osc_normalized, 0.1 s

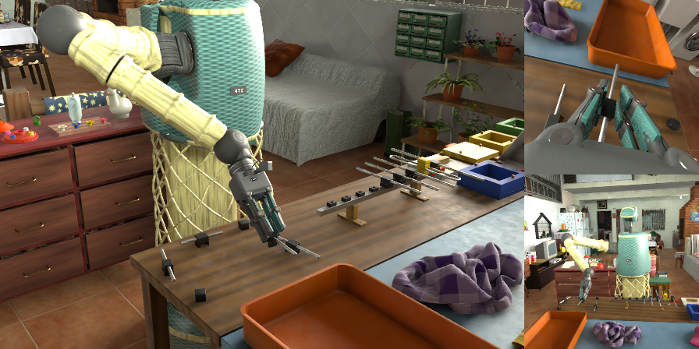R 844 -260 108, 77 3 -63, 4 -100 0, 21. Base. Camera 1850 -866 706, -80 47 -37, 50 87 0

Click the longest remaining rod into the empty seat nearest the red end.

[-0.040, 0.145, 0.025, 0.000, 0.000, 0.009, 0.83, 0.000, 0.000, 0.000]
